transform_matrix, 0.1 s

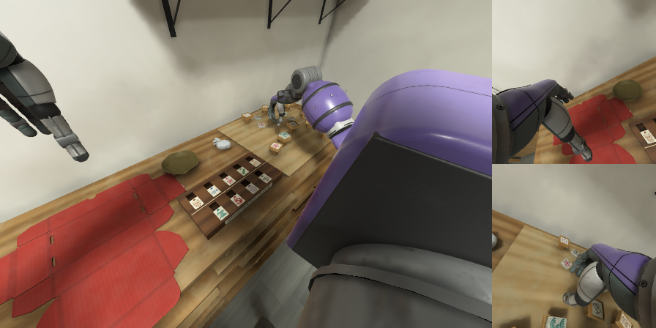R 448 -650 897, 5 -3 -100, 85 -52 6, 43, tips 15 18 124, 24 75 125, 6 76 125, -10 41 66. L 480 -64 1109, 0 0 -100, -100 0 0, 96, tips 15 12 123, 21 -106 124, 4 -106 125, -13 -107 122. Base. Head -52 43. Camera 158 -66 1239, 44 -58 -68, -79 -61 0
right matrix: 0.518 0.854 0.054 0.448 0.855 -0.517 -0.028 -0.650 0.004 0.061 -0.998 0.897; gripper: 0.043; thumb: 0.015 0.018 0.124; index: 0.024 0.075 0.125; middle: 0.006 0.076 0.125; ring: -0.010 0.041 0.066
left matrix: 0.000 -1.000 0.001 0.480 -1.000 0.000 -0.004 -0.064 0.004 -0.001 -1.000 1.109; gripper: 0.096; thumb: 0.015 0.012 0.123; index: 0.021 -0.106 0.124; middle: 0.004 -0.106 0.125; ring: -0.013 -0.107 0.122
base: 0.000 0.000 0.000
head: -0.916 0.754

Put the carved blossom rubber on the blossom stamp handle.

right matrix: 0.636 0.771 0.029 0.495 0.771 -0.636 -0.016 -0.670 0.006 0.032 -0.999 0.880; gripper: 0.042; middle: 0.006 0.076 0.126
left matrix: 0.000 -1.000 0.000 0.480 -1.000 0.000 -0.004 -0.064 0.004 0.000 -1.000 1.109
